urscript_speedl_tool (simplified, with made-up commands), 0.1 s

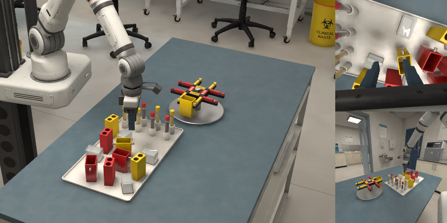R -95 959 1466, 0 100 1, -5 1 -100, 46. Base. Camera 1093, 2 53 85, 100 -3 0

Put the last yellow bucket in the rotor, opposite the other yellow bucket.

speedl(in_tool([-0.087, 0.086, 0.070, -0.03, -0.04, -0.19]), a=5)
rq_move(148)
set_base([0.000, 0.000, 0.00])
